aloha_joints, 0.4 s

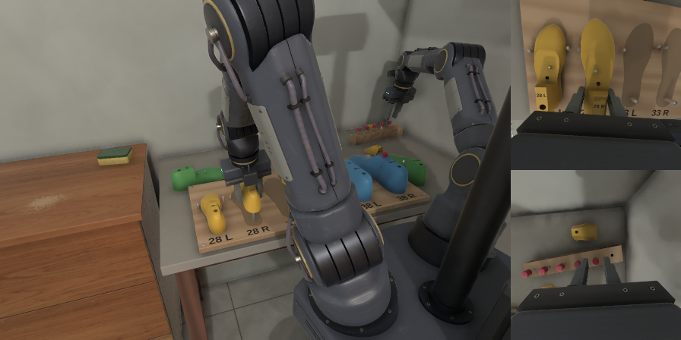R joints 24 48 -14 40 -2 71 -24, 598 -547 89, 20 -3 -98, -17 -99 0, 28. L joints -14 8 -13 125 -16 38 1, 376 205 76, 18 -14 -97, -19 -98 11, 41. Torso joints 403. Base. Camera -195 458 499, 79 -38 -49, -45 -89 -3
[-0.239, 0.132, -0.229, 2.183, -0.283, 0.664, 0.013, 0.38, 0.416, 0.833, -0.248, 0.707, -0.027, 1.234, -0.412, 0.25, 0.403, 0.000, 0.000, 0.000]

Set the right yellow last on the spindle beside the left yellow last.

[-0.234, 0.140, -0.234, 2.201, -0.287, 0.629, 0.019, 0.29, 0.413, 0.829, -0.248, 0.733, -0.028, 1.213, -0.410, 0.25, 0.403, 0.000, 0.000, 0.000]
